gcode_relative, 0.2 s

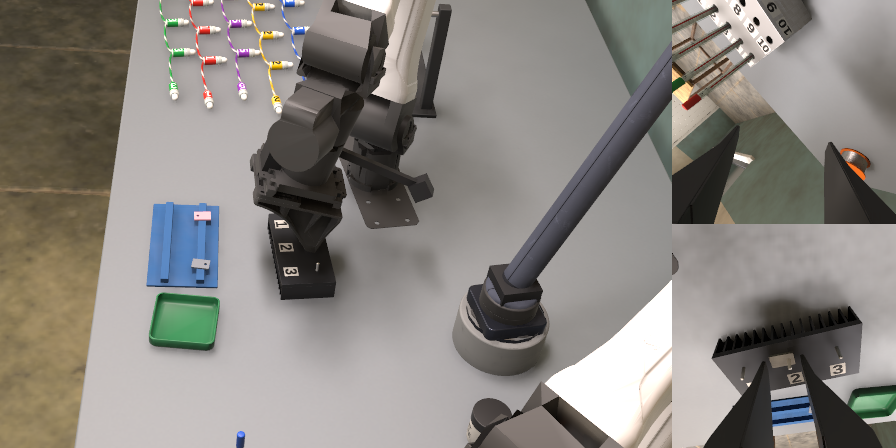R 179 -160 39, 27 -3 -96, 13 99 1, 29. L 307 332 118, 68 -18 -71, -27 84 -48, 75. Camera 457 688 855, -25 -70 -67, -96 25 11

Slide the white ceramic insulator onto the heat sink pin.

T1 G91 G1 X-1.5 Y-1.6 Z3.3 A-0.4 B0.4 C0.0 S29.3
